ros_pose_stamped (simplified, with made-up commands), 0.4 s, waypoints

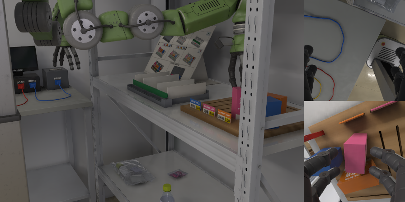R 558 -354 123, -5 -17 -98, 31 93 -18, 50, tips 18 -33 147, 18 33 147, -18 33 146, -18 -33 147. L 238 525 81, 0 0 -100, 32 -95 0, 126, tips 18 74 147, 18 -74 147, -18 -74 147, -18 74 147. Base. Camera -166 -1137 359, 45 85 -27, 89 -46 -1
right_pose: {position: {x: 0.5578, y: -0.3541, z: 0.1232}, orientation: {x: -0.159, y: -0.983, z: 0.087, w: 0.013}}
right_gripper: {position: 0.0500}
right_thumb: {thumb_x: 0.0184, thumb_y: -0.0332, thumb_z: 0.1467}
right_index: {index_x: 0.0184, index_y: 0.0329, index_z: 0.1465}
right_middle: {middle_x: -0.0184, middle_y: 0.0331, middle_z: 0.1465}
right_ring: {ring_x: -0.0184, ring_y: -0.0330, ring_z: 0.1466}
left_pose: {position: {x: 0.2385, y: 0.5245, z: 0.0815}, orientation: {x: 0.987, y: 0.160, z: 0.001, w: 0.001}}
left_gripper: {position: 0.1261}
left_thumb: {thumb_x: 0.0184, thumb_y: 0.0740, thumb_z: 0.1466}
left_index: {index_x: 0.0184, index_y: -0.0741, index_z: 0.1465}
left_middle: {middle_x: -0.0184, middle_y: -0.0741, middle_z: 0.1465}
left_ring: {ring_x: -0.0184, ring_y: 0.0741, ring_z: 0.1465}
base: {forward: 0.0000, left: 0.0000, turn_left: 0.000}

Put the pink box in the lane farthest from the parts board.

right_pose: {position: {x: 0.5575, y: -0.3537, z: 0.0826}, orientation: {x: -0.158, y: -0.983, z: 0.088, w: 0.013}}
right_gripper: {position: 0.0505}
right_thumb: {thumb_x: 0.0184, thumb_y: -0.0318, thumb_z: 0.1467}
right_index: {index_x: 0.0184, index_y: 0.0315, index_z: 0.1465}
right_middle: {middle_x: -0.0184, middle_y: 0.0317, middle_z: 0.1465}
right_ring: {ring_x: -0.0184, ring_y: -0.0316, ring_z: 0.1466}
left_pose: {position: {x: 0.2385, y: 0.5242, z: 0.0816}, orientation: {x: 0.987, y: 0.160, z: 0.001, w: 0.002}}
